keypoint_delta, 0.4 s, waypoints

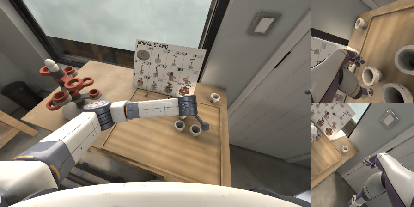R 450 245 178, 0 100 0, 0 0 100, 96, tips 15 -12 123, 21 106 124, 4 106 125, -13 107 122, -28 104 102. L 153 523 360, -23 94 25, -74 -1 -67, 68, tips 15 -6 124, 24 -88 125, 6 -88 125, -10 -40 66, -22 -39 59. Base. Head 0 52. Camera 594, 0 79 62, 100 0 0

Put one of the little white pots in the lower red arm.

R500500500 L500519500497500496504500502t500500500i500500500m500500500r500500499l500500500 B500500500
